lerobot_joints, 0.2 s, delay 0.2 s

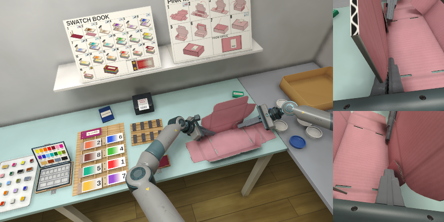R joints 68 54 -78 90 -59 43 -77, 698 -207 816, 28 77 -57, 95 -14 28, 0. L joints 76 23 -87 70 -57 50 -63, 718 -50 800, -1 -79 -62, -100 1 0, 3. Torso joints 591. Base. Camera 118 321 1763, 65 -14 -75, -28 -96 -7
{"right_j1.pos": 68.2, "right_j2.pos": 54.3, "right_j3.pos": -78.2, "right_j4.pos": 89.7, "right_j5.pos": -59.4, "right_j6.pos": 43.1, "right_j7.pos": -76.7, "right_grip.pos": 0, "left_j1.pos": 76.0, "left_j2.pos": 22.9, "left_j3.pos": -87.1, "left_j4.pos": 69.6, "left_j5.pos": -56.6, "left_j6.pos": 50.0, "left_j7.pos": -62.7, "left_grip.pos": 2, "t1.pos": 591.4, "forward.pos": 0.0, "left.pos": 0.0, "turn_left.pos": 0.0}

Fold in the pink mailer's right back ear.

{"right_j1.pos": 71.1, "right_j2.pos": 58.9, "right_j3.pos": -78.8, "right_j4.pos": 90.0, "right_j5.pos": -57.3, "right_j6.pos": 51.5, "right_j7.pos": -76.3, "right_grip.pos": 0, "left_j1.pos": 75.4, "left_j2.pos": 22.8, "left_j3.pos": -87.0, "left_j4.pos": 69.3, "left_j5.pos": -56.6, "left_j6.pos": 49.9, "left_j7.pos": -63.5, "left_grip.pos": 0, "t1.pos": 590.9, "forward.pos": 0.0, "left.pos": 0.1, "turn_left.pos": 0.0}
